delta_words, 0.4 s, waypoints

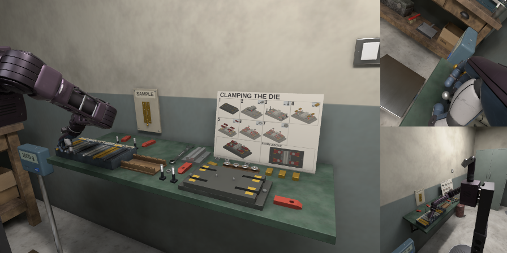R -624 433 1067, -9 98 -17, -88 0 48, 18, tips 13 18 90, 14 61 92, 5 36 62, -9 34 55, -18 33 50. Base. Camera 469, -1 29 96, 100 5 0

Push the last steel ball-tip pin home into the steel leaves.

R left 4 up 21 near 8 close 1t500500500i500500500m500500500r500500500l500500499 B500500500
